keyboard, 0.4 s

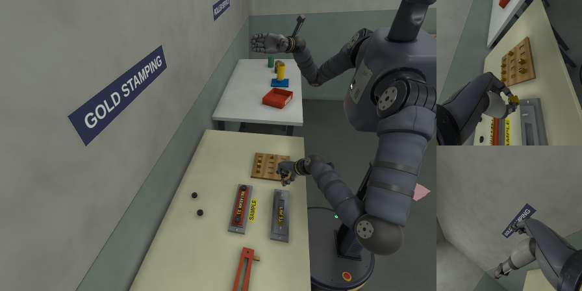R 169 269 887, -27 -17 -95, -93 -20 30, 96, tips 15 -12 123, 21 106 124, 4 106 125, -13 107 122, -28 104 102. L 222 794 664, -33 94 -8, 22 0 -97, 4, tips 15 -32 124, 17 -58 126, 6 -45 63, -10 -42 56, -22 -42 50. Base. Camera 1726, -6 65 76, 100 9 0

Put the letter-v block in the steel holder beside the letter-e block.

L> a11 s41 q30 x4
